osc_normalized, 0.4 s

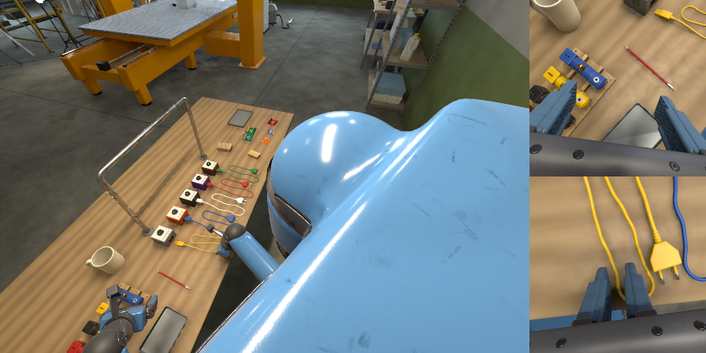R 412 -271 30, 37 9 -93, 25 -97 0, 20. L 469 33 185, 51 -29 -81, -71 -68 -20, 94. Camera 71 -66 928, 34 -55 -76, -85 -52 0

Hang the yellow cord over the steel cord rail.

[0.001, 0.009, -0.078, 0.000, -0.001, -0.009, 0.58, 0.000, 0.000, 0.000, 0.000, 0.000, 0.000, -1.00]
